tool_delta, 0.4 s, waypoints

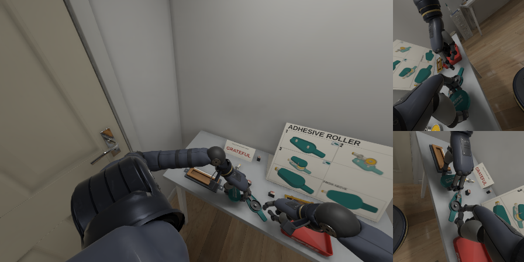R 296 570 176, 4 98 -20, -17 21 96, 0, tips 33 78 94, 29 110 121, 5 40 64, -10 37 59, -22 38 54. L 164 586 289, 0 100 0, -94 0 34, 45, tips 16 -17 124, 24 -77 125, 6 -78 125, -10 -43 56, -22 -42 51. Camera 1435, 0 63 78, 100 0 0

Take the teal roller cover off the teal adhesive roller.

R500500501500500499500t500500500i500500500m500500500r500500500l500500500 L507513531500500508486t505454481i497525493m500525491r500501500l501501501
